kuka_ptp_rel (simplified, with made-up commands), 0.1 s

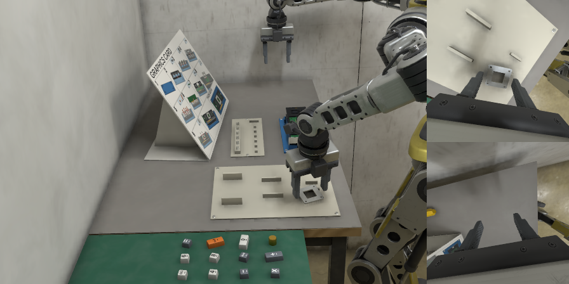R joints 94 32 -98 67 -85 85 -83, 560 -214 121, 0 0 -100, -88 -48 0, 67. L joints 58 117 -95 136 -95 48 -27, 198 386 31, 10 -18 -98, -68 -73 6, 62. Torso joints 433. Base. Camera -186 1391 722, 48 -75 -46, -86 -51 -7

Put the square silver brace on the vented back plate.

R: PTP_REL {A1 0.01, A2 0.03, A3 0.00, A4 0.06, A5 0.00, A6 0.00, A7 0.03}
L: PTP_REL {A1 -0.12, A2 -0.24, A3 -0.31, A4 -0.19, A5 -0.33, A6 -0.35, A7 0.12}
